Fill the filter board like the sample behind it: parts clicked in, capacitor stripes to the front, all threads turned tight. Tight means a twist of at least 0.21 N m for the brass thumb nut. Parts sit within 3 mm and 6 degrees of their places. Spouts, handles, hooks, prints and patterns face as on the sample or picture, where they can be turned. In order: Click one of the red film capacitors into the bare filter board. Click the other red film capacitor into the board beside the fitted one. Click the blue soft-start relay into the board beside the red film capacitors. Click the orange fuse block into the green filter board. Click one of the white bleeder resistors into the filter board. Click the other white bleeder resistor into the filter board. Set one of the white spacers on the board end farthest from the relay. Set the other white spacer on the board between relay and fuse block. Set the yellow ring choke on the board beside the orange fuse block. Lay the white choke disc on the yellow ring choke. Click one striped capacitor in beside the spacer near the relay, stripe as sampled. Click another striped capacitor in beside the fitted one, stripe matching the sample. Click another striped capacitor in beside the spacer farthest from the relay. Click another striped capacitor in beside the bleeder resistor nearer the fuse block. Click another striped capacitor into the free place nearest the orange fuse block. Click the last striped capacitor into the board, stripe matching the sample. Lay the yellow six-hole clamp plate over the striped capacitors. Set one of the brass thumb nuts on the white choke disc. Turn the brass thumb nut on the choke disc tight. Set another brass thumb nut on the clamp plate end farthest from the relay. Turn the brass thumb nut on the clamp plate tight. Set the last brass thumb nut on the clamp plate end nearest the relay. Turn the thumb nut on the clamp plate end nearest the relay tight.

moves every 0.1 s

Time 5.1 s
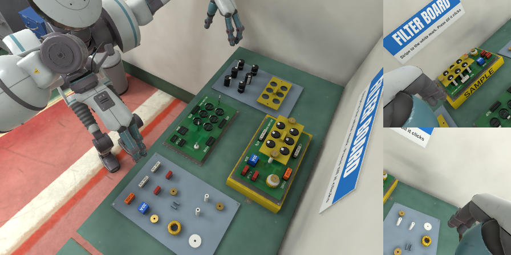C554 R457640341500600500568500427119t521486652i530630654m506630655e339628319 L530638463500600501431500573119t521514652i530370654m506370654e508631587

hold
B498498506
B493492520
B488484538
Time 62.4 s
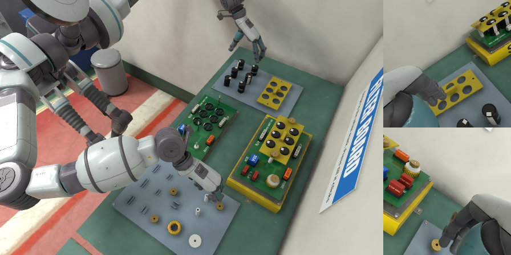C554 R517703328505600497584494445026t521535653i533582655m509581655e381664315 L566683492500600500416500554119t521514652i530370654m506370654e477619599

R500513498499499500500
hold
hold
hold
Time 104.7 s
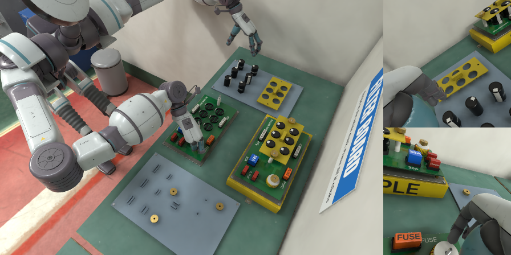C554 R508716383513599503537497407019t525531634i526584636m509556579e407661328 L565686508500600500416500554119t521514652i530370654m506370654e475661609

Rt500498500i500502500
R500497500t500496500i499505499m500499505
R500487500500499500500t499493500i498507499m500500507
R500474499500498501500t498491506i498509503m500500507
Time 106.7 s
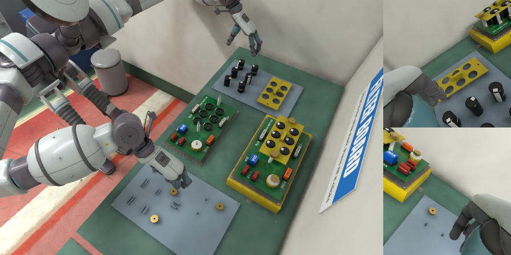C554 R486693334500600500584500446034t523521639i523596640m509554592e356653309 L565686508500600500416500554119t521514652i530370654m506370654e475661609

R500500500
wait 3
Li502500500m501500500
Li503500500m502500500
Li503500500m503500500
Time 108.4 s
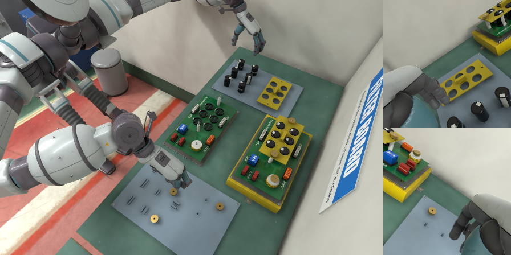C554 R486693334500600500584500445034t523521639i523596640m509554592e356653309 L570684506500600500416500554098t522502653i533385655m509382654e480665605

L517500495t500490500i500511500m500511500
L518500495t500489500i500510500m500511500
L518502495t500489500i500511500m500511500
L517505495t500489500i500511500m500511500
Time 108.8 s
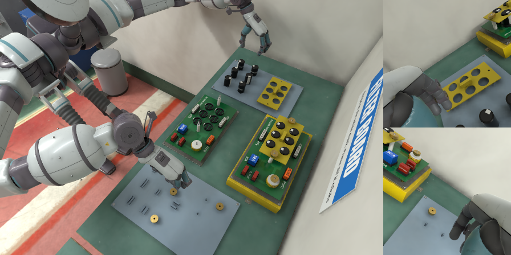C554 R486693334500600500584500445034t523521639i523596640m509554592e356653309 L578684504500600500416500554071t522489653i534399655m509396654e485670599

L515509495t500489500i500505500m500510500
L514511496t500497500i500503500m500505500
L511513497t500498500m500503500
L507514498t500502500m501500500
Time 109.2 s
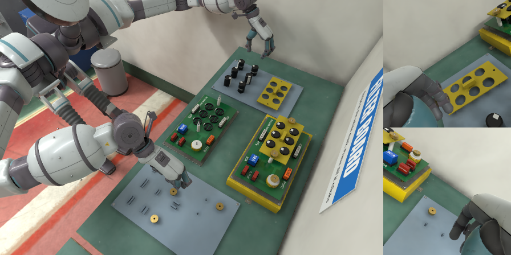C554 R486693334500600500584500445034t523521639i523596640m509554592e356653309 L583688503500600500416500554056t522481653i534405655m509405654e489673595

L505514499t500490499i499505499m500505499
L504514500t500499500i500501500m500501500
L503514499t500497500i500502500m500502500
L502513499t500502500i500498500m500498500
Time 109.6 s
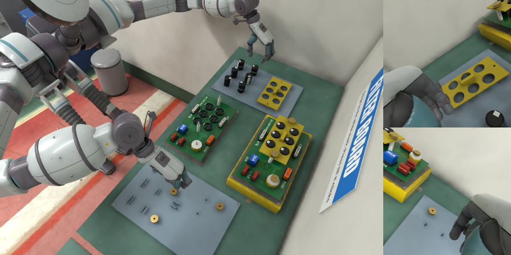C554 R486693334500600500584500445034t523521639i523596640m509554592e356653309 L586695502500600500416500554050t522477653i534408654m509407654e488675595

L501512500i500499500m500499500
L500510500
L500509500
L500509500
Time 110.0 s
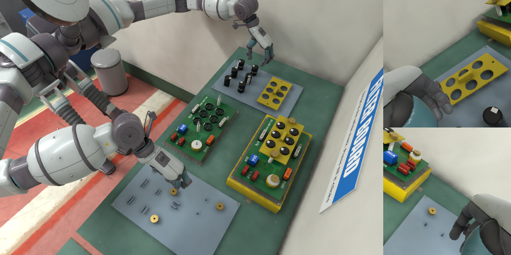C554 R486693334500600500584500445034t523521639i523596640m509554592e356653309 L586700502500600500416500554051t522478653i533407654m509406654e488676595

L500508500
L500506500
L500503500
Le500496501
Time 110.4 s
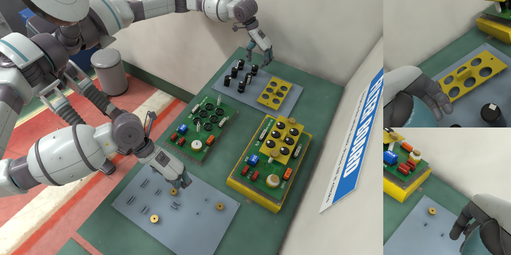C554 R486693334500600500584500445034t523521639i523596640m509554592e356653309 L586703502500600500416500554051t522478653i533407654m509406654e487676596

Re499496500
hold
hold
L500510500500494500500t500499500i500501500m500501500
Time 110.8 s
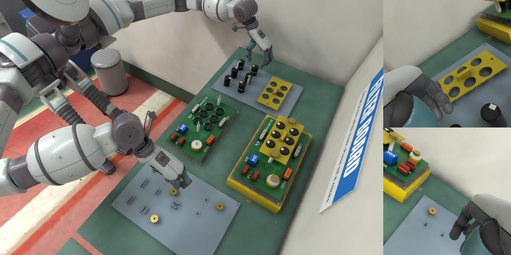C554 R486693334500600500584500445034t523521639i523596640m509554592e356652309 L586702502500600500416500554051t522478653i533407654m509406654e487675596

L501519499500489500500t500495500i500504500m500504500
L501521499500492500500
L500517499500497500500i500504500m500504500
L500513500t500497500i500504500m500504500
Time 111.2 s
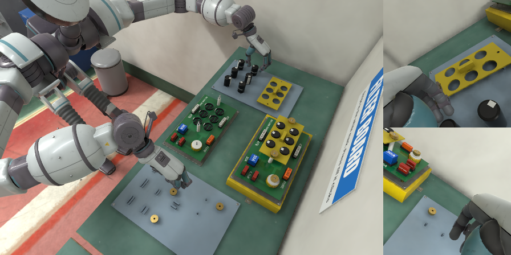C554 R486693334500600500584500445034t523521639i523596640m509554592e356652309 L586710502500600500410500544043t522474653i533411654m509410654e486677597

L500508500t500497500i500504500m500504500
L500503500t500497500i500504500m500504500
Lt500497500i500504500m500504500
Lt499497500i500504500m500504500
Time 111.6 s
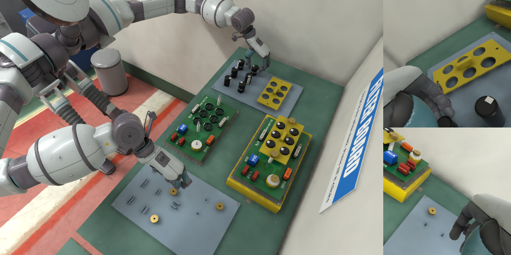C554 R486693334500600500584500445034t523521639i523596640m509554592e356652309 L586712502500600500410500544035t522470653i533416654m509415654e486677597

Lt499497500i500504500m500504500
Lt500496500i500504500m500504500
Lt500496500i500504500m500499500
L500498500t501494499i500503499m500503499
